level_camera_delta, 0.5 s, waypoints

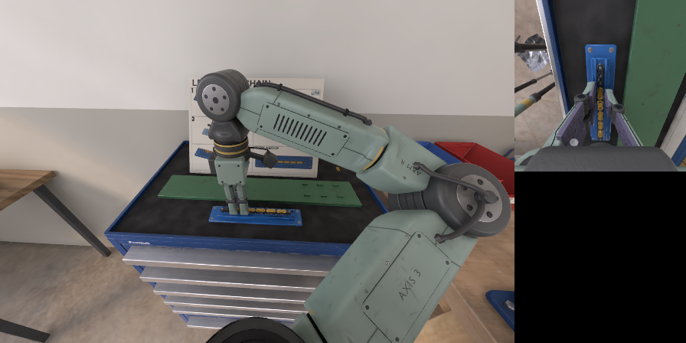R -43 313 282, 3 100 -4, 6 3 100, 15. Base. Head -1 37. Camera 354, 0 60 80, 100 0 0

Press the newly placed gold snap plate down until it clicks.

R500495499504500504500 B500500500
